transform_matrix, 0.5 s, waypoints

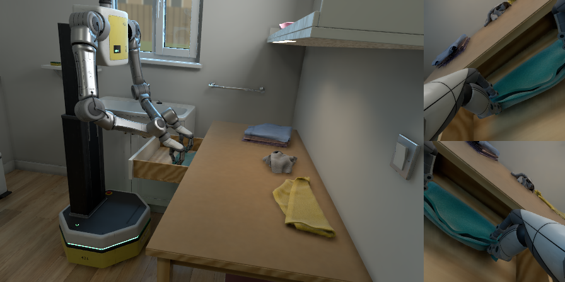R 501 -129 721, 4 0 -100, 100 2 4, 0, tips 16 37 135, 25 55 136, 2 54 136, -12 50 131. L 498 83 721, 4 0 -100, -100 -2 -4, 2, tips 16 -38 135, 25 -55 136, 8 -56 137, -11 -51 132. Base. Camera 852 -1522 1363, -12 94 -33, 99 15 8
right matrix: -0.018 0.999 0.035 0.501 1.000 0.018 0.004 -0.129 0.003 0.036 -0.999 0.721; gripper: 0.000; thumb: 0.016 0.037 0.135; index: 0.025 0.055 0.136; middle: 0.002 0.054 0.136; ring: -0.012 0.050 0.131
left matrix: 0.017 -0.999 0.038 0.498 -1.000 -0.017 0.001 0.083 -0.001 -0.038 -0.999 0.721; gripper: 0.002; thumb: 0.016 -0.038 0.135; index: 0.025 -0.055 0.136; middle: 0.008 -0.056 0.137; ring: -0.011 -0.051 0.132
base: 0.000 0.000 0.000

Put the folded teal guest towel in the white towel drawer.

right matrix: -0.017 0.999 0.032 0.488 1.000 0.017 0.006 -0.130 0.005 0.033 -0.999 0.706; thumb: 0.020 0.073 0.118; index: 0.020 0.036 0.126; middle: 0.006 0.041 0.129; ring: -0.011 0.052 0.132
left matrix: 0.018 -0.999 0.036 0.484 -1.000 -0.018 0.001 0.083 0.000 -0.036 -0.999 0.705; gripper: 0.000; thumb: 0.022 -0.077 0.117; index: 0.021 -0.036 0.126; middle: 0.006 -0.044 0.130; ring: -0.011 -0.052 0.132
